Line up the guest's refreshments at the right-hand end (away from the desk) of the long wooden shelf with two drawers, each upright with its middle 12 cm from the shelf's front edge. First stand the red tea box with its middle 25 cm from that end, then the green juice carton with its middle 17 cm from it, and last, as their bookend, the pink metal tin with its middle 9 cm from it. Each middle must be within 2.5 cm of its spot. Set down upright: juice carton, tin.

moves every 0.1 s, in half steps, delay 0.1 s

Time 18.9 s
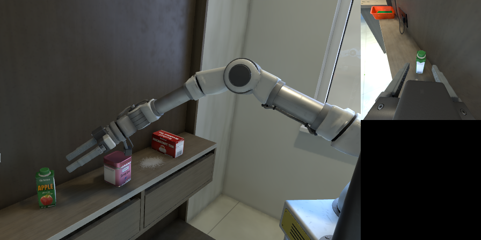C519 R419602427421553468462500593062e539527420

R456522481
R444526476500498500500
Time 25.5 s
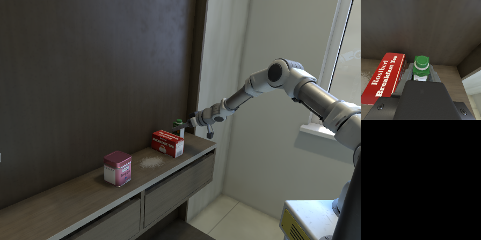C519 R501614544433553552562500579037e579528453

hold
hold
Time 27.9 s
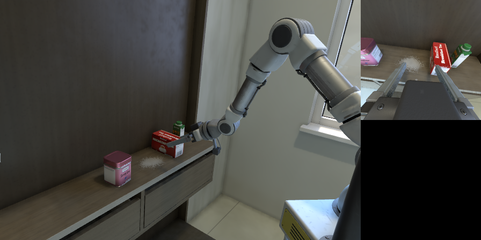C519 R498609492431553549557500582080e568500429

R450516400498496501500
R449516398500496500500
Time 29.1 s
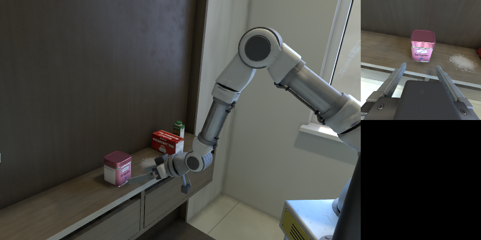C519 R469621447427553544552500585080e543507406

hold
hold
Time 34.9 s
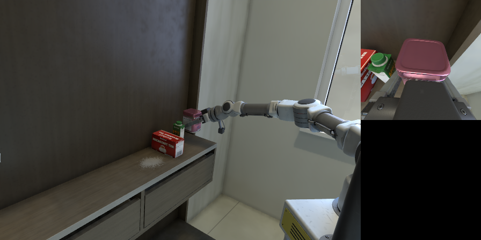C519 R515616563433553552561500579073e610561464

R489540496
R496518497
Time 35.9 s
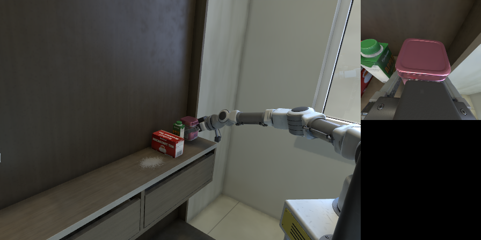C519 R513624562433553552562500579073e606568463

R500530500
R503520501
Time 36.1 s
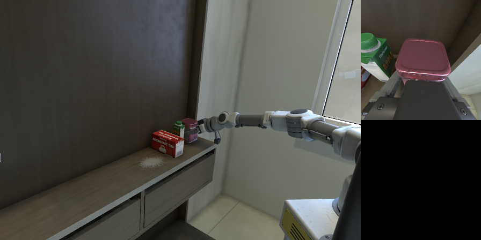C519 R513628562433553552562500579073e605570463

R502510499
R500506500501500497500
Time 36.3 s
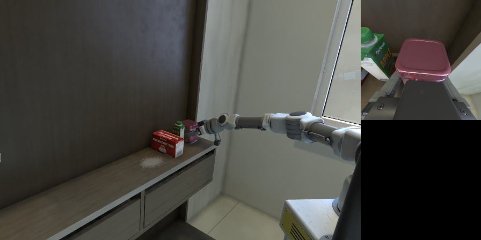C519 R513629562433552552562500579073e604572462

hold
hold
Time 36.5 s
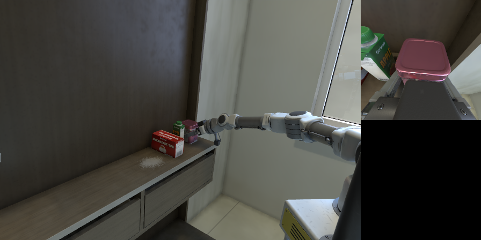C519 R513629562433553553562499579073e604571462

R500506500500500500510
hold
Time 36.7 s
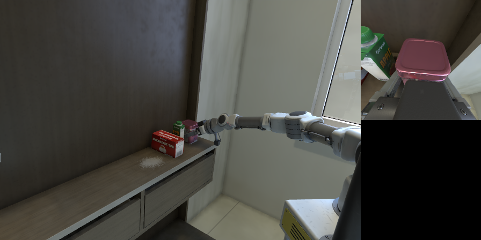C519 R513629562433553552562500579073e604572462

R500504500
hold
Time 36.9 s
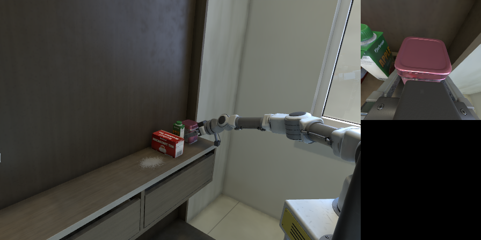C519 R513630562433553552562500579080e604572462

hold
hold
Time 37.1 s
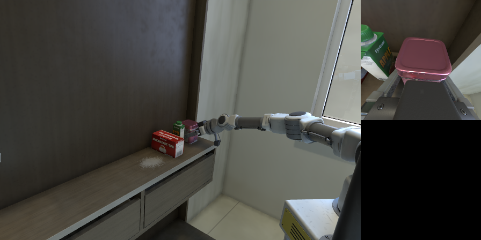C519 R513630562433553552562500579080e604572462

R513498490
R527496478
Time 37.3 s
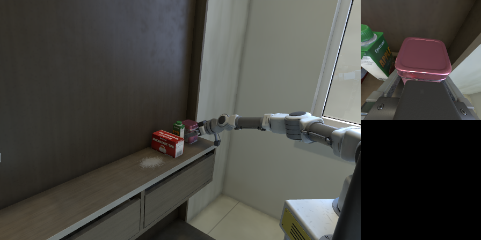C519 R513630562433553552562500579080e604572462

R543494469
R545496463
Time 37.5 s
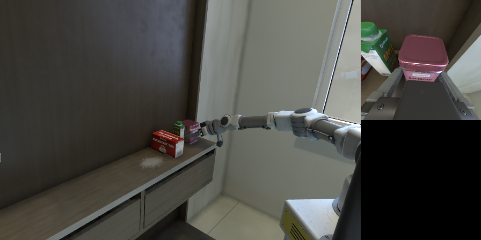C519 R517629559433553553562500579080e609569463

R550496461
R554492456
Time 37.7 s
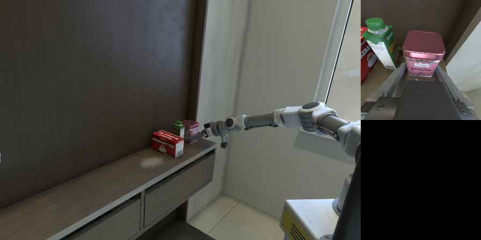C519 R523629554433552553562499579080e619560463

R560474454
R562454453
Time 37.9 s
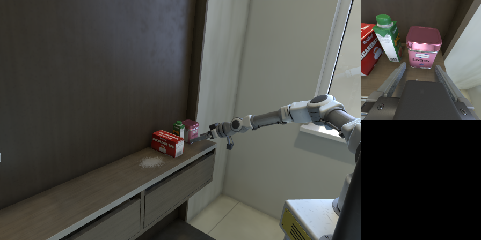C519 R527628551433553553562499579080e622557463

R556442455
R545442461
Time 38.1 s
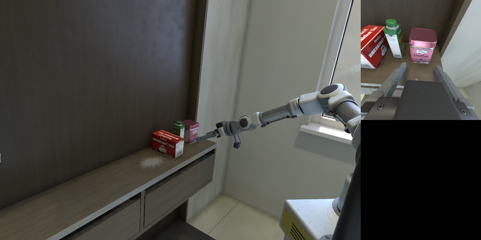C519 R534622546433553553562499579080e628547462

R531454472
R519470484
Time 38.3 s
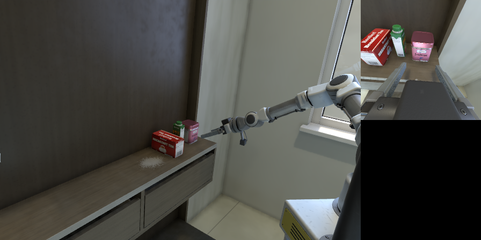C519 R539616542433553553562499578080e632538459

R509484491
R505492496
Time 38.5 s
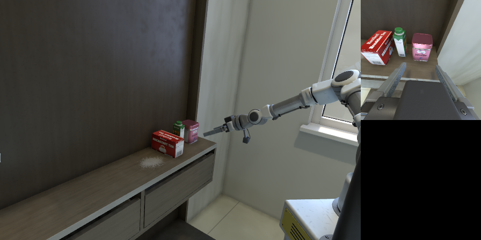C519 R540614541433553553562500579080e635535458

hold
hold
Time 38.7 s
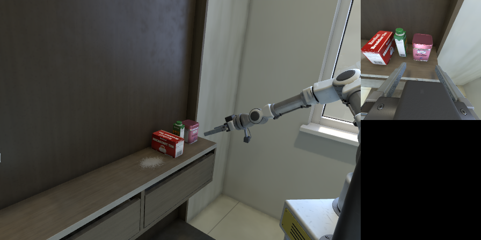C519 R541613540433553553562500579080e635534457

hold
hold
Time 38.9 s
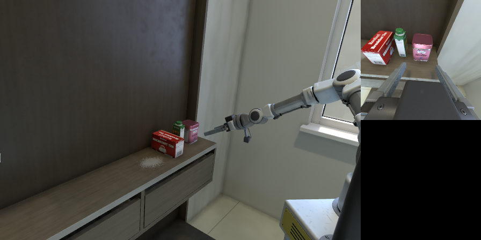C519 R541613540433553552562500579080e636534457

hold
hold
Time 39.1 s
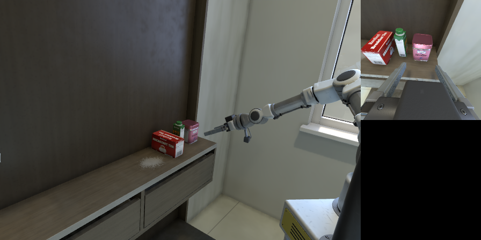C519 R541613540433553552562500579080e636534457

hold
hold
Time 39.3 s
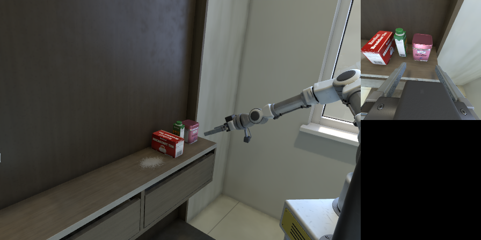C519 R541613540433553552562500579080e636534457

hold
hold
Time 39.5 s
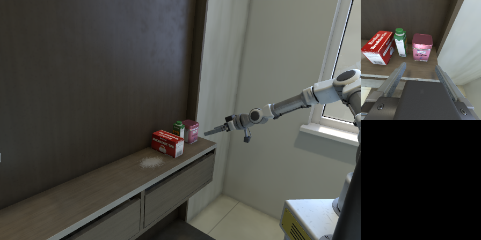C519 R541613540433553552562500579080e636534457

hold
hold
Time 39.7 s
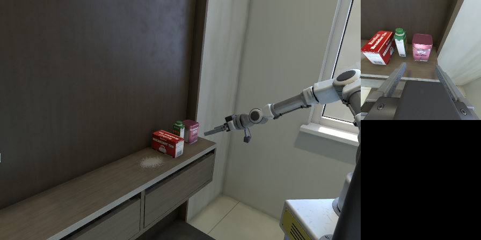C519 R541613540433553552562500579080e636534457

hold
hold
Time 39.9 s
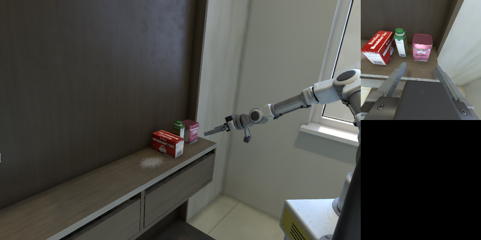C519 R541613540433553552562500579080e636534457

hold
hold
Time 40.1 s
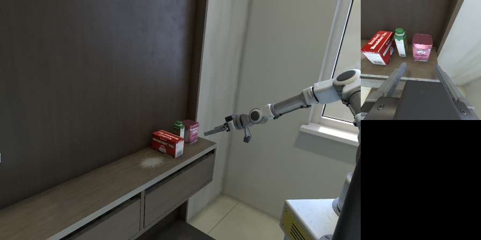C519 R541613540433553552562500579080e636534457

done
